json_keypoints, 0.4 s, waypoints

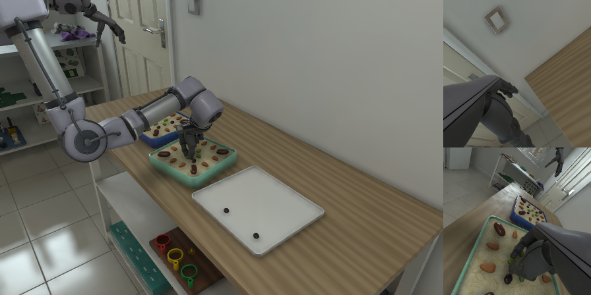R 405 -266 49, 0 0 -100, 12 99 0, 0, tips 15 35 125, 21 56 126, 5 43 71, -11 40 63, -27 38 57. L 454 443 251, 0 0 -100, -100 0 0, 96, tips 15 12 123, 26 -105 124, 5 -106 125, -16 -106 122, -40 -102 103. Base. Camera -62 -1054 613, 52 69 -51, 80 -60 1
{"right": {"points": [404.8, -266.3, 169.3, 404.1, -276.4, 49.3, 406.5, -256.2, 49.3], "thumb": [14.7, 34.6, 124.8], "index": [21.2, 56.4, 126.1], "middle": [5.0, 43.5, 71.0], "ring": [-11.4, 40.0, 63.0], "little": [-27.1, 37.6, 56.7]}, "left": {"points": [453.7, 443.1, 370.5, 395.7, 443.1, 250.5, 511.7, 442.9, 250.5], "thumb": [15.0, 12.0, 123.1], "index": [25.9, -105.4, 124.4], "middle": [5.0, -106.2, 125.3], "ring": [-16.1, -106.3, 121.7], "little": [-39.7, -102.0, 103.2]}, "base": [0.0, 0.0, 0.000]}

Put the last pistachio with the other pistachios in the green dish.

{"right": {"points": [404.4, -266.0, 168.8, 403.5, -279.3, 48.8, 406.6, -252.8, 48.8], "thumb": [15.1, 29.7, 124.8], "index": [21.8, 62.2, 126.0], "middle": [5.0, 43.4, 71.4], "ring": [-11.3, 40.0, 63.5], "little": [-27.0, 37.6, 57.1]}, "left": {"points": [453.9, 443.1, 370.7, 395.9, 443.1, 250.7, 511.9, 442.9, 250.7]}}
